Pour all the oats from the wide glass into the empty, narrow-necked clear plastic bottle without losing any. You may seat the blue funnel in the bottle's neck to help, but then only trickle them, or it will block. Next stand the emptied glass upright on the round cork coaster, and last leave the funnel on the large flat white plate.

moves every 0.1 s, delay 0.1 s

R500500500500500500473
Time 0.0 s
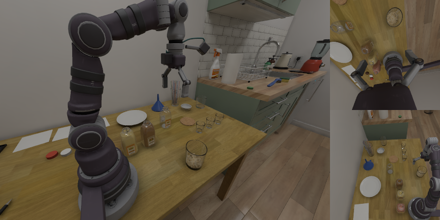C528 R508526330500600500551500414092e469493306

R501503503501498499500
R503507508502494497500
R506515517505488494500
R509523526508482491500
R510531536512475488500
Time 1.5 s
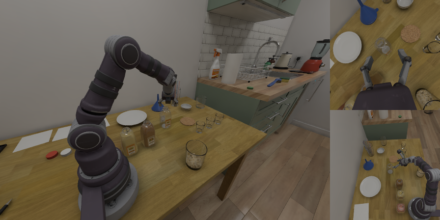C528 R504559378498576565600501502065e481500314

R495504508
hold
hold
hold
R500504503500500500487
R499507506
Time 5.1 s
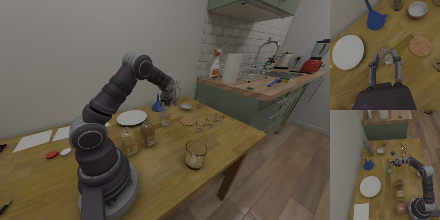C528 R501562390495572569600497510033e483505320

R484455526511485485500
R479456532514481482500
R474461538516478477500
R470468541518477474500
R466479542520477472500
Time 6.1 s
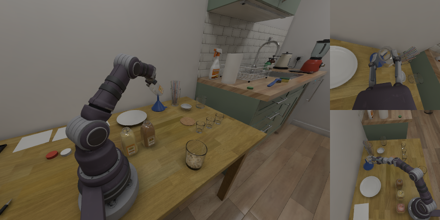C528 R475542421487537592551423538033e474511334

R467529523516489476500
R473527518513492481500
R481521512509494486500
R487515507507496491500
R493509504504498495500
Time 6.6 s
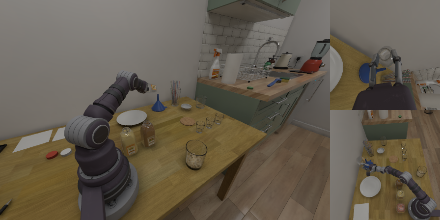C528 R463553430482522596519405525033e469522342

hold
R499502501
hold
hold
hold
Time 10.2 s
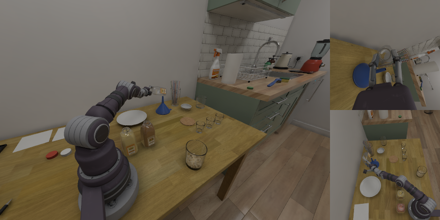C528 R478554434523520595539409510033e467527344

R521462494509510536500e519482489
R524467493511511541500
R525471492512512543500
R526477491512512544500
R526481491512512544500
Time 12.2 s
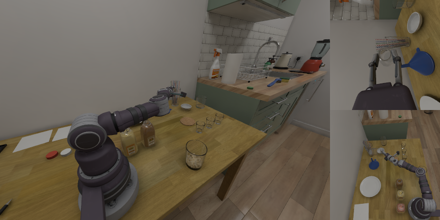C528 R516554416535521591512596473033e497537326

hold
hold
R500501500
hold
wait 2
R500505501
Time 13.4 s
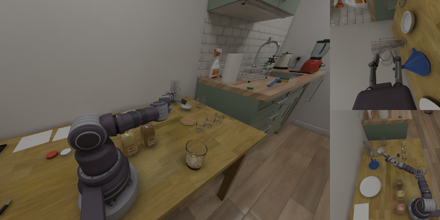C528 R517565417535522591509596474033e495543328

R497531504500496500500
R493524504500491500500
R487515503500486500500
R481508503500483500500
R478503502500481500500
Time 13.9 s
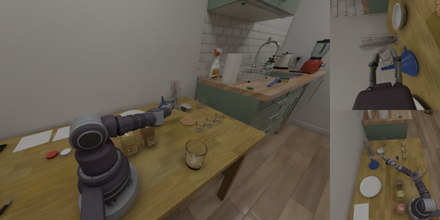C528 R513575419521522595513596475033e493549330

R477501502500479500500
R479499501500480500500
R483495500500482500500
R490488501500488500500
R497483503500493500500
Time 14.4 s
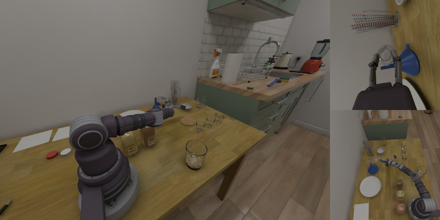C528 R505573419494522597519596480033e492549331

R502482503
R504484503
hold
hold
hold
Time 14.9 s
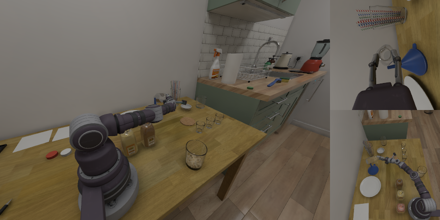C528 R506568421492522597520596480033e492546332

hold
R500504498500501501500
R500510496500502501500
R499516493499502501500
R497518491499500501500
R494512492499494501500
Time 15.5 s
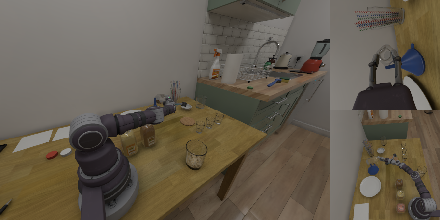C528 R506571419493522597518596479033e493548330

R491504495499489501500
R494492499499489500500
R498484502500492500500
R502482504
R502486504
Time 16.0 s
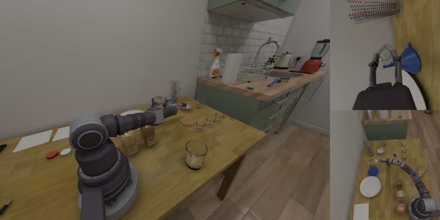C528 R504570418481523595520596481033e492547332

R502491502
R501496501
hold
hold
R500500500
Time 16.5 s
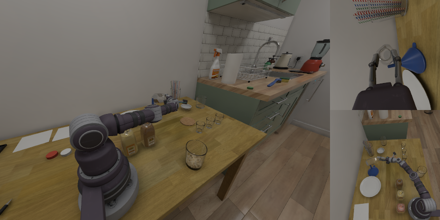C528 R504567419481523595520596481033e491547333

R500499500
R500493500
R500485500500500499500
R500472498499499496500
R499461496497498491500
R497450492495496484500
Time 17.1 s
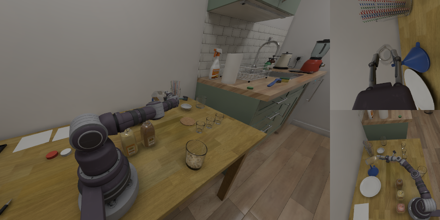C528 R504558418481525595525595480033e494539330

R496444487492494477500
R494446482489491469500
R493452478486489464500
R493466475485485461500
R493480473484482461500
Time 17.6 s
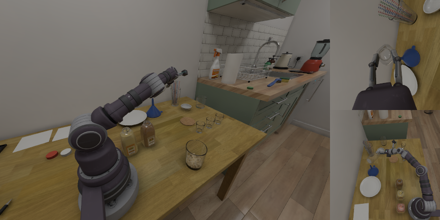C528 R502537410485549586567569472033e490516326

R492500471483479463500
R492518469482478465500
R492535469482476468500
R493546470482476471500e494489492
R494552474485479477500
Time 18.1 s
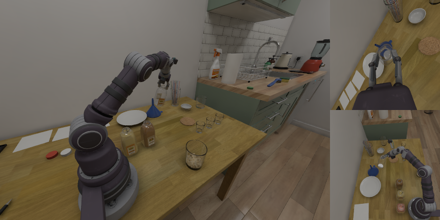C528 R498545397493575565598518490033e484507322

R495553478487482483500
R497548485491488489500
R498541491494493494500
R498531496
R499522498499499499500
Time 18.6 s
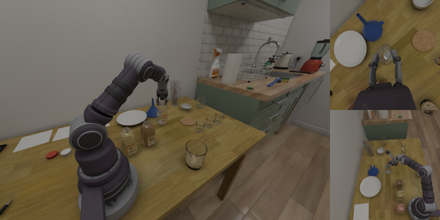C528 R497565391496584554600500506033e485508323

R499514499
R500508500
hold
hold
hold
R500502500500500500527
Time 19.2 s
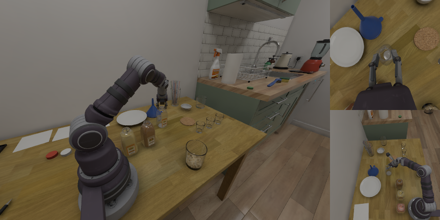C528 R497569391496584554600500507033e486509323

hold
hold
hold
hold
hold
hold
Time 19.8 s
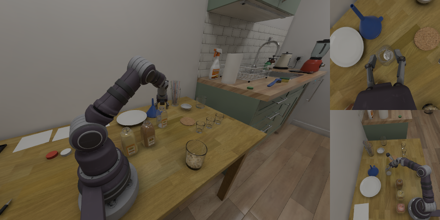C528 R497569391496584554600500507056e486510323

hold
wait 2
R500495498500500500532
R500489495
R500482495501500500500
R498479497503500500500
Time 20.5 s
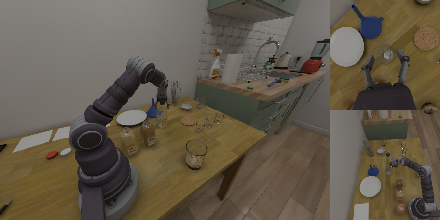C528 R497567389496584554600500507061e485508322

R494480504507501500500
R490483512511502501500
R484492525516502501500
R479501535520503501500
R475512544523503501500
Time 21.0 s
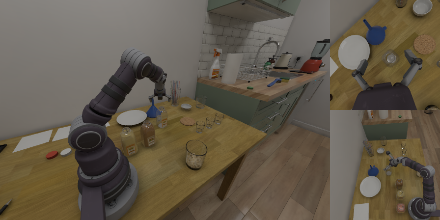C528 R493560395497575566600500504092e485506321

R473519546524503501500
R474522542522503500500
R477520535519503500500
R483516525514502500500
R488512517510501500500
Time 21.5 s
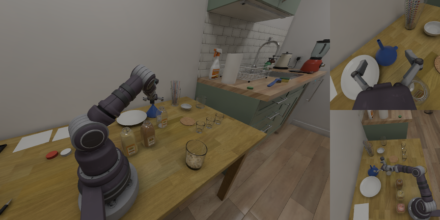C528 R482568413500550587600500500092e485519333

R493507509506501500500
hold
hold
hold
R500505504502500500460
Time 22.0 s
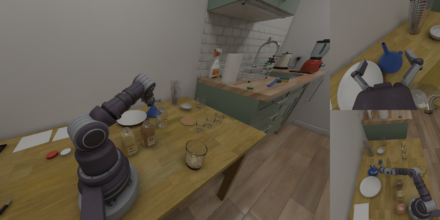C528 R479570416501544590600500499092e485522335

R500510509504500500460
R500516516508500500460
R500521520510500500460
R500522522509500500500
R500520521506500499500
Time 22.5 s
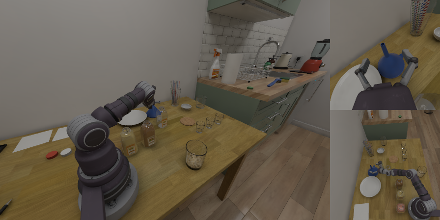C528 R480576422501535594600500499073e483534339

R500514517
R500509512
R501505507501500500500
R501502503
hold
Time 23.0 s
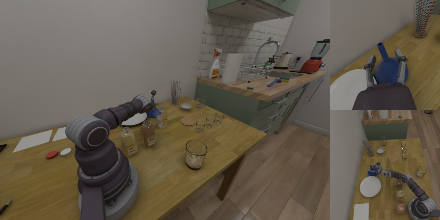C528 R480581428501531595600500499051e479543342

hold
R500500500500500500460
R500500500500500500460
R500500500500500500460
R500500500500500500460
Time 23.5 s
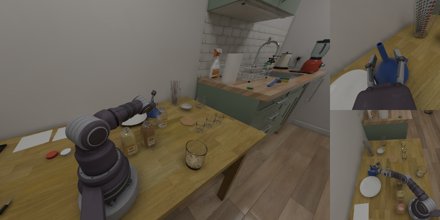C528 R480581428501531595600500499039e479543342

R500500500500500500461
hold
hold
hold
hold
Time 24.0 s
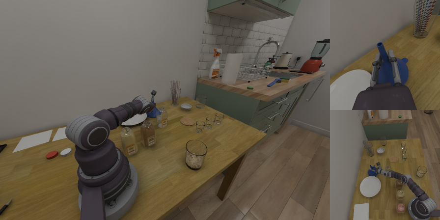C528 R480581428501531595600500499017e479543342

hold
R500497501
R501493501
R502486499500500503500
R503480496501501506500
R503473491502502512500
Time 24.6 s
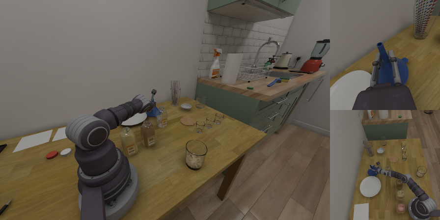C528 R480578428501531595600502499017e480539341

R504469486503503519500
R504466480503505526500
R503465474504506533500e527476473
R501467469505506539500
R500469467505506542500
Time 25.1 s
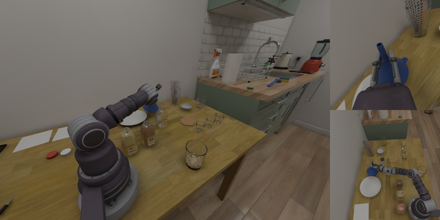C528 R482564420497526597593537493017e491528332

R500472467505505544500
R500475468504504546500
R500477470504503546500
R499480471503503546500
R499483473502502546500
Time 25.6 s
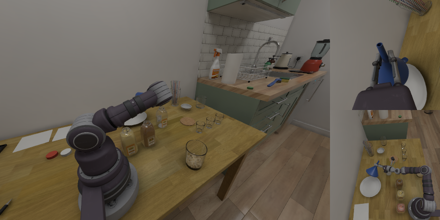C528 R482553405490515598548587491017e499524317

R500486476502501547500
R501489479501500547500
R501492480500499547500
R501495482499497546500
R501498484499496546500e507523480
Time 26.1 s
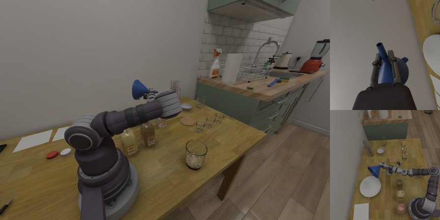C528 R482547395483504599479597492017e504529306

R502501487499496545500
R503504488498495545500
R504507490497494545500
R505509491496493544500
R505510492496492543500
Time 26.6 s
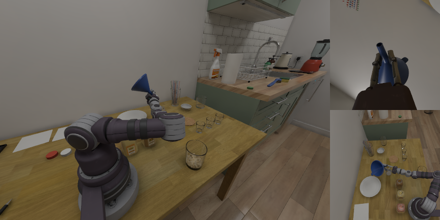C528 R483549389477493597422561485017e505540299

R505510493496492540500
R504509494496493535500
R503508496496494528500
R503506497497495521500
R502505498498496514500
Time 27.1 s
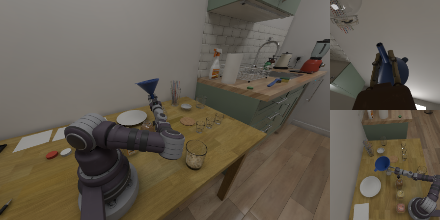C528 R485553386472484595404510474017e504549297

R501503499499498508500
hold
hold
hold
R505500502
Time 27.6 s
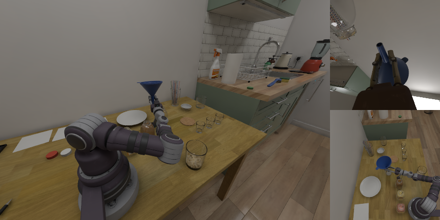C528 R485554386471483594404500471017e504550297

R510500506
R518501511
R523502514
R524506513
R520509510
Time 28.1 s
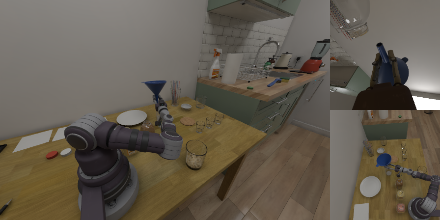C528 R492554390471483594404501471017e504551301

R513514506
R507518502
R503520499
R501520498
R500516498
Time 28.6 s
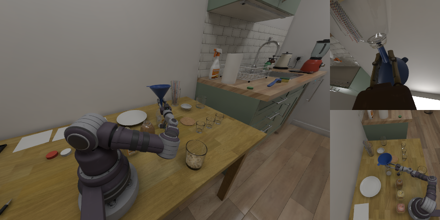C528 R496562391471482594404500471017e502555303

R500512498
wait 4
R500500500500500500540
R500500500500500500540
R500500500500500500540
R500500500500500501540
R500500500500500501540
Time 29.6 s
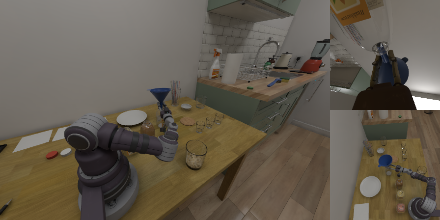C528 R496565391471483594404500471017e502557303

R500500500500500500540
R500500500500500500540
R500500500500500500540
R500500500500500500540
R500500500500500500535
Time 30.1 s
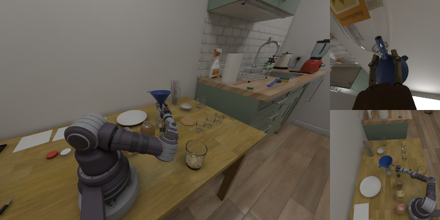C528 R496565391472483594404500471042e502557303

hold
hold
hold
hold
hold
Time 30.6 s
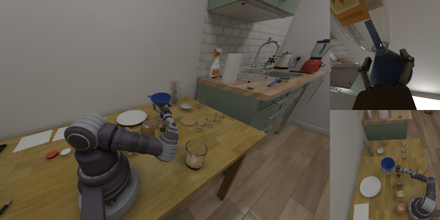C528 R496565391471483594404500471073e502557303

hold
R501499497500500500520
R503497492
R505494486
R506492481
R509489474
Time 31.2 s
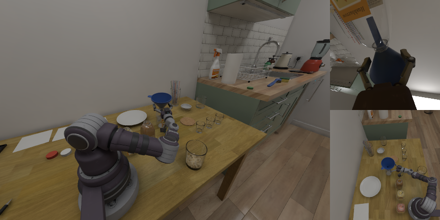C528 R497564388472483594404500471082e503555299

R513488468499501499500
R518487463496502499500
R524487460493502498500
R530490457490504498500
R535492455488505497500
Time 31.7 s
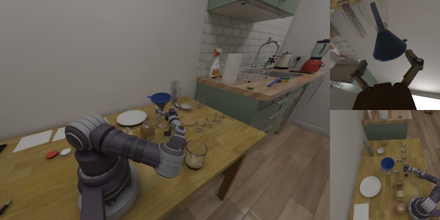C528 R505558372474489596404500473092e502546284

R537496452486506497500
R538500449484507497500e489466477
R536505446483507497500e489466483
R534510443482507497500e490470489
R529514441483507497500e491476493
